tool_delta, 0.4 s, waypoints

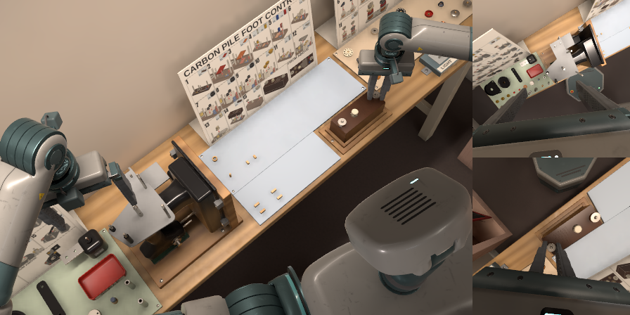R 281 1181 753, 0 100 0, -100 0 9, 22. L -338 860 321, 0 100 0, 94 0 33, 128. Base. Camera 1260, -8 90 44, 100 9 0

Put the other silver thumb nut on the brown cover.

R499500501500500618478 L500500500500500500500 B500500500
